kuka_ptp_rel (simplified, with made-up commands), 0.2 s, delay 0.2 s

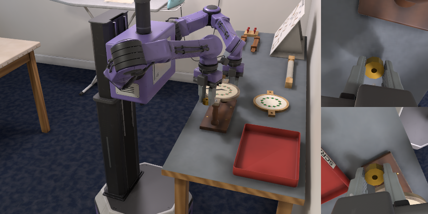R joints 142 47 56 127 94 93 -35, 372 -150 944, 0 1 -100, -96 28 0, 30. L joints 105 69 69 130 -60 -98 6, 386 234 815, -1 0 -100, -99 -11 1, 30. Torso joints 633. Base. Camera 682 -1299 1598, -35 79 -50, 92 39 -2

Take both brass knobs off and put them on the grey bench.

R: PTP_REL {A1 -0.26, A2 2.17, A3 -1.77, A4 1.80, A5 -1.83, A6 -1.35, A7 9.14}
R: GRIP(0.0)
L: PTP_REL {A1 -0.10, A2 -0.02, A3 -0.20, A4 -0.17, A5 -0.30, A6 0.29, A7 -0.26}
L: GRIP(0.0)
